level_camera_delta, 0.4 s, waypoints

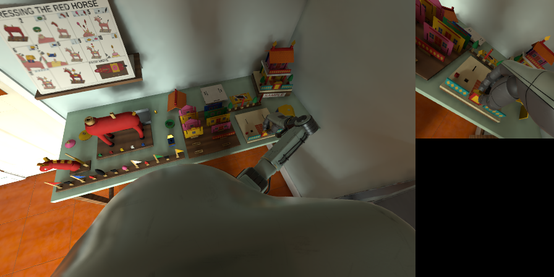R 344 762 489, -4 100 4, -29 -5 96, 3, tips 19 44 148, 31 66 150, 8 66 150, -14 51 68. Base. Head -19 60. Camera 840, 0 87 49, 100 0 0

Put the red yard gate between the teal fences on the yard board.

R499504500500500500497t500501500i500499500m500500500r500501499 B500500500
